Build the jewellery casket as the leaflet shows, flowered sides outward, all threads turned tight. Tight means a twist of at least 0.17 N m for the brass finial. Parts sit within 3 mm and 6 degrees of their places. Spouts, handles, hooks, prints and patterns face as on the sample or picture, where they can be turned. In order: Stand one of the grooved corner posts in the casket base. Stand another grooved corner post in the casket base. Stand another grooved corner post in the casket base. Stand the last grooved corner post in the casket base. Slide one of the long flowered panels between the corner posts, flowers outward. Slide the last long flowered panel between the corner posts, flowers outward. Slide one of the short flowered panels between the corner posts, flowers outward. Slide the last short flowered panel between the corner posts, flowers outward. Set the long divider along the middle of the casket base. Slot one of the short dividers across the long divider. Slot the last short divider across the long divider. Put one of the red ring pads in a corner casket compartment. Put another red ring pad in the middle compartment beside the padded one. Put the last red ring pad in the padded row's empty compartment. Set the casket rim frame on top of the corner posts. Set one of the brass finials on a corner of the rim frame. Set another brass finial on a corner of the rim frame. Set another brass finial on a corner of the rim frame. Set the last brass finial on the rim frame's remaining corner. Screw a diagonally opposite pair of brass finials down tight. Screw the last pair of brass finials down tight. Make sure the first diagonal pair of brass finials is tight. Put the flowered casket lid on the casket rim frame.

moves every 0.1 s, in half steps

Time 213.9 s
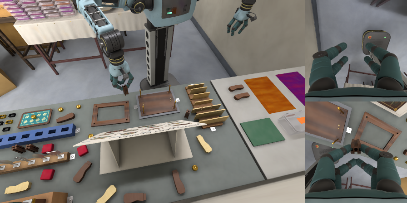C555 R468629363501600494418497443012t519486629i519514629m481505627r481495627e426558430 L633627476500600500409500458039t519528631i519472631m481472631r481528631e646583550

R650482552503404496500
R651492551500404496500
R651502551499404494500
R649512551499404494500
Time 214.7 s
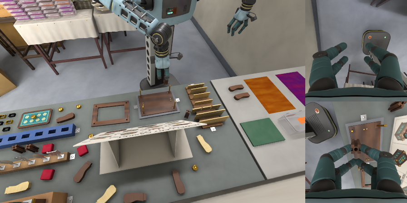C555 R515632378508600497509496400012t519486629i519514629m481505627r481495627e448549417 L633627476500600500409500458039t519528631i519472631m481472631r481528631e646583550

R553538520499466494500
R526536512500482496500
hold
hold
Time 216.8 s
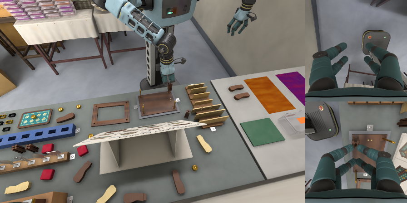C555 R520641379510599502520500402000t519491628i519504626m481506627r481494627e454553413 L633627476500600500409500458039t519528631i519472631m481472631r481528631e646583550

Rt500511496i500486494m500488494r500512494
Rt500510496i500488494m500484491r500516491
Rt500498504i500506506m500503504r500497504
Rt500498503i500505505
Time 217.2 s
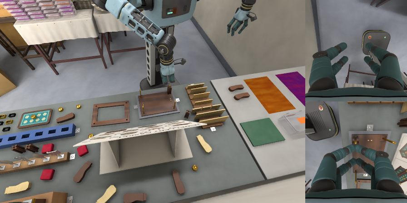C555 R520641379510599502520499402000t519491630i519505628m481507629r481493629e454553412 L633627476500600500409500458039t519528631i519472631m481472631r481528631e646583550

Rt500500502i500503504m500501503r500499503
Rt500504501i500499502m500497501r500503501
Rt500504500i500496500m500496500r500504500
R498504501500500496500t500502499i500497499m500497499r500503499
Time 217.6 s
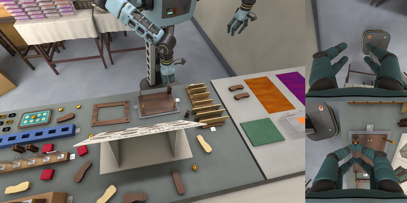C555 R520641379510599501520499402000t519493631i519507631m481507632r481493632e454553412 L633627476500600500409500458039t519528631i519472631m481472631r481528631e646583550

R496520502503500483500t500514493i500479489m500479489r500521489
R495536503505502470500t500514493i500479488m500478488r500522488
R492550502507502461500t500507497i500489495m500488495r500512495e447548506
R490550503507502461500t500502499i500496498m500496498r500504498e454544507
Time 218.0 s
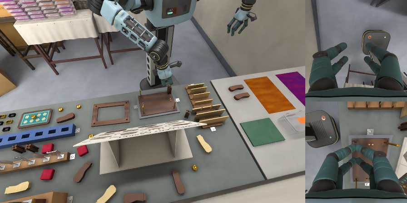C555 R520648380527596505519499402000t519494631i519505631m481506631r481494631e448558413 L633627476500600500409500458039t519528631i519472631m481472631r481528631e646583550

R492540502505502470500t500501499i500497498e470528506
R496528502503502483500e487514502
R497522504501500493500t500503499i500494498m500492496r500508496e501506497
R499522503501500497500t500504499i500494498m500491496r500509496e508504494
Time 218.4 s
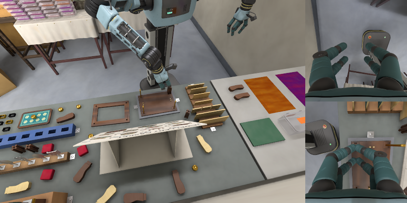C555 R519651380538592506518498402000t519494630i519504629m481506631r481494631e444562414 L633627476500600500409500458039t519528631i519472631m481472631r481528631e646583550

Re511498495
hold
Rt500503499m500492496r500508496
Rt500505498i500493498m500491496r500509496
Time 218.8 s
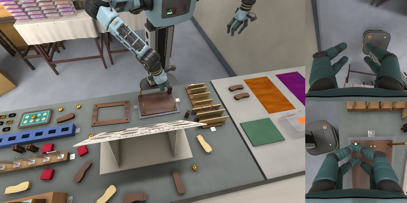C555 R519653379538592506518499402000t519494630i519504630m481506631r481494631e445562413 L633627476500600500409500458039t519528631i519472631m481472631r481528631e646583550

hold
hold
R504500503
R504496503
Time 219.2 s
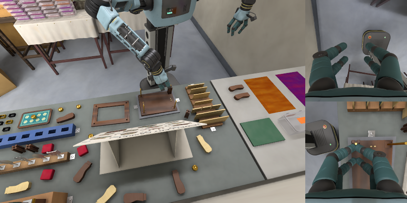C555 R519653379538592506518499402000t519494630i519504630m481506631r481494631e445562413 L633627476500600500409500458039t519528631i519472631m481472631r481528631e646583550

hold
R502496504
hold
hold
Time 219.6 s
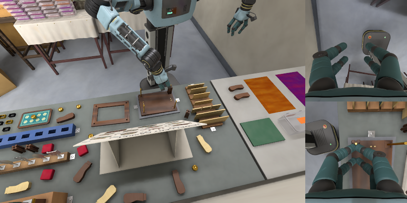C555 R519652380538592506518499402000t519494631i519504631m481506631r481494631e445561414 L633627476500600500409500458039t519528631i519472631m481472631r481528631e646583550

R501498502
R498498501t500506498i500491496m500489496r500511496
R496496502t500506497i500490495m500488494r500512494
R496496502t500507497
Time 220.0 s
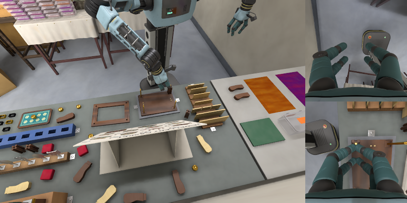C555 R518652379537593506518499402000t519495630i519504631m481506631r481494631e444561414 L633627476500600500409500458039t519528631i519472631m481472631r481528631e646583550

R496496502t500500498i500497497m500495496r500505496
R496494502499500503500t500489500i500510500m500509499r500491499
R499480503497500517500t500482500i500519500m500518500r500482500
R501466502494500532500t500483501i500520501m500517501r500483501
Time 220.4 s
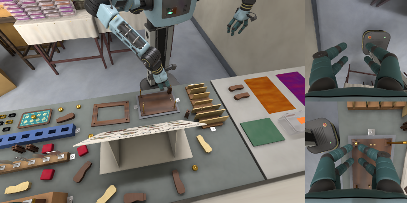C555 R518651379533594506518499402017t519482630i519515631m481516631r481484631e445560414 L633627476500600500409500458039t519528631i519472631m481472631r481528631e646583550

R503456501492500542500t500490501m500512501r500488501
R504456503492500542500i500506500e564448494
R501470502495500530500
hold
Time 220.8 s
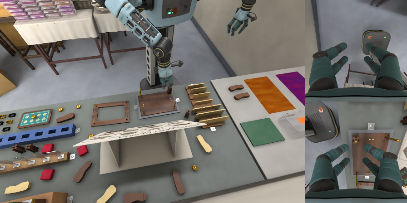C555 R518644379512599502519499402033t519475631i519524631m481524631r481476631e455551413 L633627476500600500409500458039t519528631i519472631m481472631r481528631e646583550

hold
hold
hold
hold
R499474503
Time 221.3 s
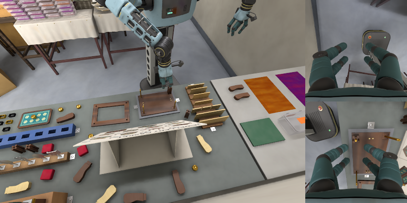C555 R518644379511599502519499402033t519475631i519524631m481524631r481476631e455551413 L633627476500600500409500458039t519528631i519472631m481472631r481528631e646583550

R499452503
R499436503
R499440503
R499460503
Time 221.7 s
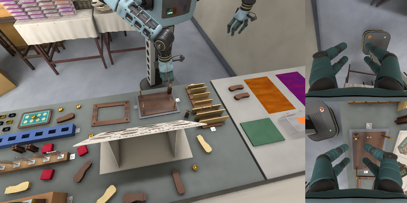C555 R518636380511599501518499402033t519475631i519524631m481524631r481476631e453548416 L633627476500600500409500458039t519528631i519472631m481472631r481528631e646583550

R500480500
hold
hold
hold
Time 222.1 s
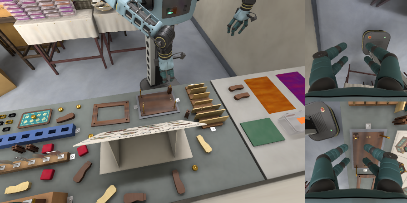C555 R518633379511599502519500402033t519475631i519524631m481524631r481476631e453547416 L633627476500600500409500458039t519528631i519472631m481472631r481528631e646583550

hold
B501498499
B504492497
B508483494
B512474490
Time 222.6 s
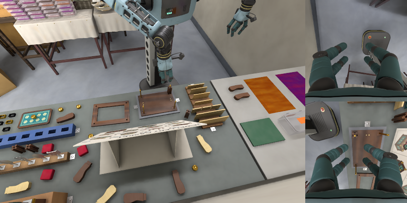C555 R515633377511599501518499402033t519475631i519524631m481524631r481476631e450547414 L631627473500600500409500459039t519528631i519472631m481472631r481528631e644583546

B515465487
B519457484
B522451482
B524446480
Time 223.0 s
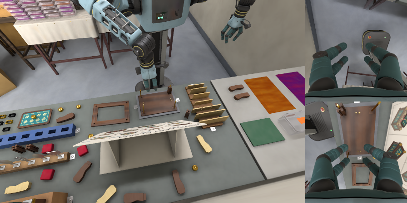C555 R495633363511599501513499401033t519475631i519524631m481524631r481476631e432547403 L616627453500600500407500463039t519528631i519472631m481472631r481528631e633583526

B526442479
B527439477
B527437476
B527437476
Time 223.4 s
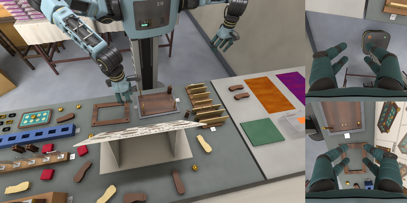C555 R466633344511599500506500400033t519475631i519524631m481524631r481476631e406547389 L592627426500600500405500470039t519528631i519472631m481472631r481528631e614583498

B527439477
B526441478
B525445480
B522450482
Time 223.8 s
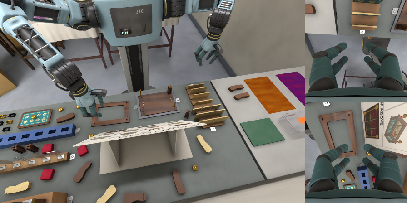C555 R436633327511599500500500400033t519475631i519524631m481524631r481476631e379547376 L567627400500600500403500476039t519528631i519472631m481472631r481528631e594583471

B519457484
B516464486
B513472489
B509481493
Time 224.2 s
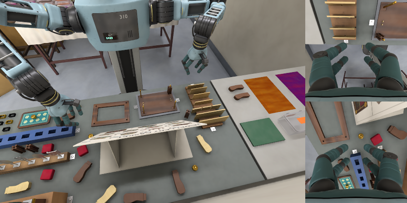C555 R416633318512599499495500400033t519475631i519524631m481524631r481476631e361547369 L550626385500600500402500480039t519528631i519472631m481472631r481528631e581583455

B505490497
hold
hold
hold
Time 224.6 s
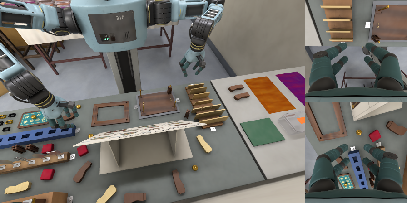C555 R414633317511599499495500400033t519475631i519524631m481524631r481476631e359547368 L548627383500600500402500481039t519528631i519472631m481472631r481528631e578583453

hold
hold
R479506495503512501500
R464510491503526501500
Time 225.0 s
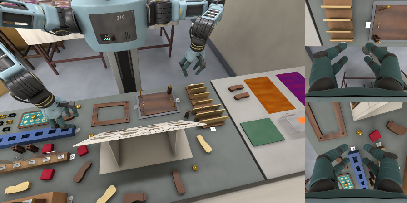C555 R413633316511599499493500400033t519475631i519524631m481524631r481476631e359547368 L548627383500600500402500481039t519528631i519472631m481472631r481528631e579583453

R440516483504544503500
R419520478504558504500
R400526470507572505500
R385532466508582507500
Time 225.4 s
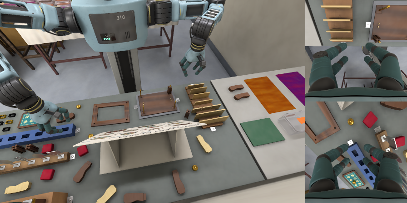C555 R401637312509600499463503407033t519475631i519524631m481524631r481476631e356549369 L548627383500600500402500481039t519528631i519472631m481472631r481528631e579583453

R376534462506590508500
R373536461504592509500
R374536463504590509500
R380534466504586509500
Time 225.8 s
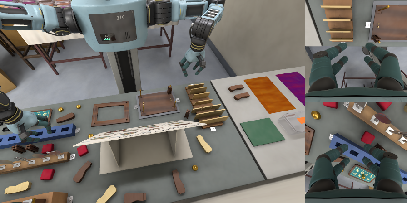C555 R380643306505600500421504439033t519475631i519524631m481524631r481476631e353553369 L548627383500600500402500481039t519528631i519472631m481472631r481528631e579583453

R395530470502576508500
R413528474500564509500
R440528483499544507500
R463528489500528504500
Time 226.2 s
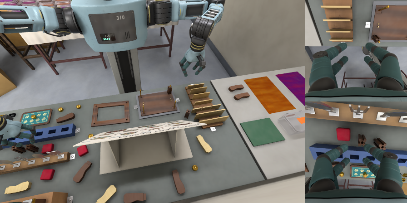C555 R364648301501600500403501475033t519475631i519524631m481524631r481476631e353557367 L548627383500600500402500481039t519528631i519472631m481472631r481528631e579583453

R482520496
hold
hold
hold
hold
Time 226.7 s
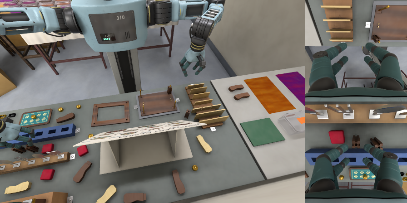C555 R361651300500600500402500480033t519475631i519524631m481524631r481476631e353558366 L548627383500600500402500481039t519528631i519472631m481472631r481528631e579583453

R501500502
R501502502
R500514504
R498526505498502501500
R498534505
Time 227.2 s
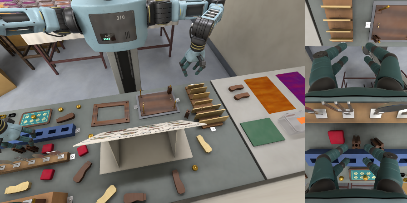C555 R362653300500600500402500480033t519475631i519524631m481524631r481476631e353559366 L548627383500600500402500481039t519528631i519472631m481472631r481528631e579583453

R497534504t500506500i500495500m500495500r500505500
R499526503t500511500i500490500
R501514502t500505500m500495500r500505500
R501506502t500505500i500495500m500495500r500505500
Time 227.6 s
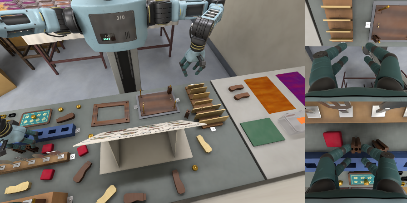C555 R361658300500600500402500481018t519483631i519517631m481520631r481480631e354561364 L548627383500600500402500481039t519528631i519472631m481472631r481528631e579583453

Rt500501500i500499500m500495500r500505500
R499500503t500507498i500492497m500491497r500509497
Rt500517493i500476489m500477489r500523489
R499494503t500524487i500465479m500469480r500531480e504496498
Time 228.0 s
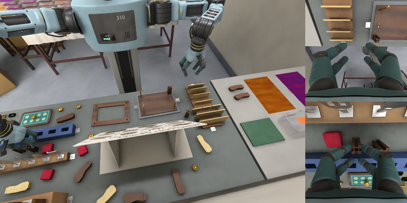C555 R361659300500600500402500481014t519485631i519516631m481509628r481491628e354561364 L548627383500600500402500481039t519528631i519472631m481472631r481528631e579583453

R499486503t500519490i500470483m500479487r500521487e504490500
R501468502t500515493i500475487m500488493r500512493
R501454502t500513494i500476488m500490494r500510494
R499460503i500477489m500490495r500510495
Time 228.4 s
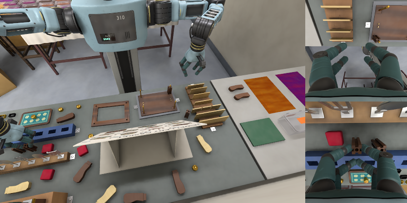C555 R361654300500600500402500481013t519486630i519515631m481505626r481495626e354559365 L548627383500600500402500481039t519528631i519472631m481472631r481528631e579583453

R499476503
Rt500514494i500475487m500489494r500511494
hold
hold
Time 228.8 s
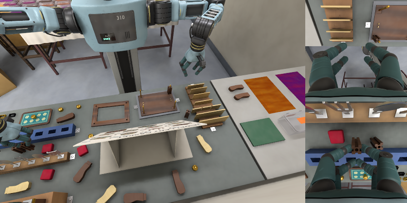C555 R361652300500600500402500481013t519486630i519515630m481506626r481494626e353557366 L548627383500600500402500481039t519528631i519472631m481472631r481528631e579583453

hold
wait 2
R502498504
hold
hold
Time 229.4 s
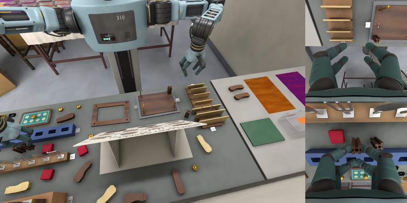C555 R362651301500600500402500481013t519486630i519515630m481506626r481494626e353557366 L548627383500600500402500481039t519528631i519472631m481472631r481528631e579583453

hold
R499472503t500517492i500471484m500484491r500516491
R501446506500498500500t500525486i500462473m500475482r500525482
R507416523500494500500i500460472m500474481r500526481
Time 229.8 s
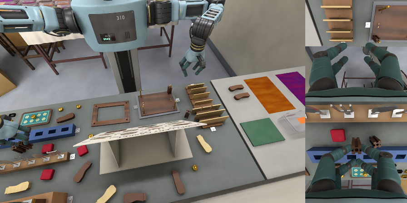C555 R362646301500600500402500480012t519487630i519515630m481505626r481495626e353556368 L548627383500600500402500481039t519528631i519472631m481472631r481528631e579583453

R515404548500488500500t500527485i500459471m500473480r500527480
R523408580502480499500e466446580
R532422607502472499500e460450594
R538434624502468499500e460458603
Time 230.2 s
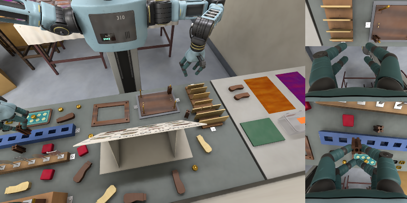C555 R366631314500600499405500468011t519487630i519515630m481505626r481495626e347547380 L548627383500600500402500481039t519528631i519472631m481472631r481528631e579583453

R541442630503466501500e465468605
R539458626503468501500e473476598
R535480614503472501500e481482583
R524508584504480498500e489492550
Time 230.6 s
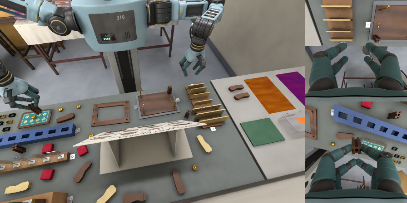C555 R372625334500600498412499452011t519487630i519515630m481505626r481495626e342542398 L548627383500600500402500481039t519528631i519472631m481472631r481528631e579583452

R515530553504486498500e494502519
R505530524
R503518510
hold
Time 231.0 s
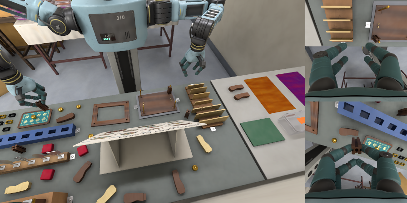C555 R374629339500600500415500448011t519487630i519515630m481505626r481495626e341542400 L548627383500600500402500481039t519528631i519472631m481472631r481528631e579583452

hold
hold
hold
hold
R502502504500502500500e495508498
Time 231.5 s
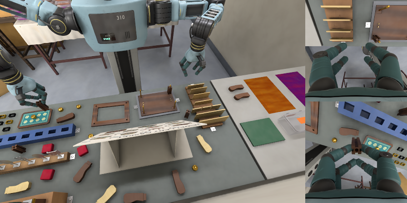C555 R374629339500600500415500448011t519487630i519515630m481505626r481495626e341542400 L548627383500600500402500481039t519528631i519472631m481472631r481528631e579583452

R505506506500504500500e488518499
R509512509500506500500e479534497
R516516510e470550495
R523518511e466568490
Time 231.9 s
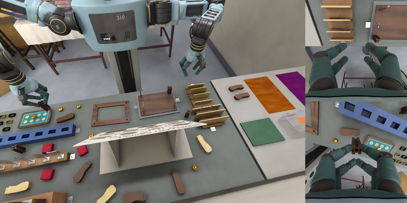C555 R375631340500600500413501450011t519487630i519515630m481505626r481495626e338547400 L548627383500600500402500481039t519528631i519472631m481472631r481528631e579583453

R531518509e464584487
R533518508e466602481
R535514507500498500500e468620480
R532512506e473634482
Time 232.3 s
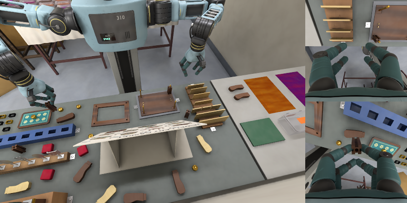C555 R381634341500600501413501450011t519487630i519515630m481505626r481495626e332563397 L548627383500600500402500481039t519528631i519472631m481472631r481528631e579583453

R530510505500498500500e486650480
R536510504498496501500t500526486i500459470m500473480r500527480e502644472
R547512505498492501500e517622462
R568512506498486501500e528592448
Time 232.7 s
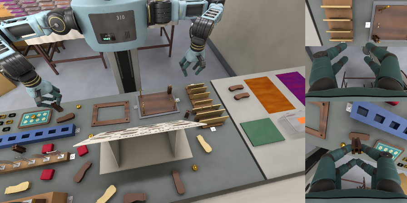C555 R387636342501600500414501448011t519487630i519514630m481505626r481495626e331586393 L548627383500600500402500481039t519528631i519472631m481472631r481528631e579583453

R587510508500482500500e538570434
R603504509500476500500e551554418
R623498512500466500500e563538403
R639490517500458500500e579522391
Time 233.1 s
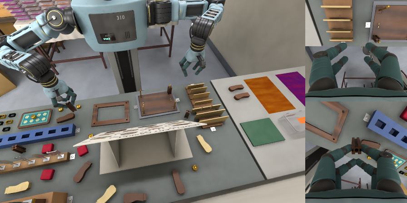C555 R404638343500600500422500437011t519487630i519514630m481505626r481495626e339597380 L548627383500600500402500481039t519528631i519472631m481472631r481528631e579583452

R652482526500448500500e595500383
R663472539499438498500e615482382
R662464551499430498500e626462390
R653460559499426498500e627448405
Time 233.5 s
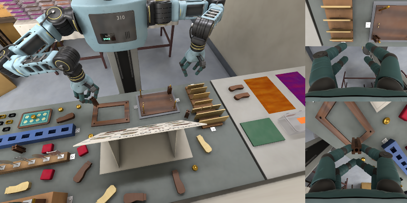C555 R431634348499600500448500415011t519487630i519514630m481505626r481495626e357596360 L548627383500600500402500481039t519528631i519472631m481472631r481528631e579583453

R637462568501426497500e623440425
R616466571501426497500e613438445
R596472570503430496500e600440463
R576480567503434496500e580446476
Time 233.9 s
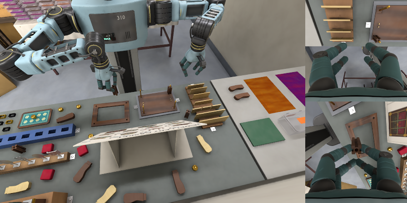C555 R452628359499600499489499401011t519487630i519514630m481505626r481495626e378585349 L549627383500600500402500481039t519528631i519472631m481472631r481528631e579582453

R556488557504442498500e562452485 Le502498499
R534494541503454496500e542464495
R517496525503472496500e521480498
R506498513
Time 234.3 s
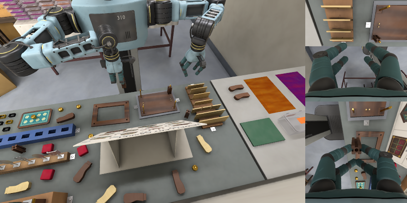C555 R460626367499600499518500402011t519487630i519514630m481505626r481495626e387579347 L549627383500600500402500481039t519528631i519472631m481472631r481528631e579582453

hold
hold
hold
R498500501500500500500
hold
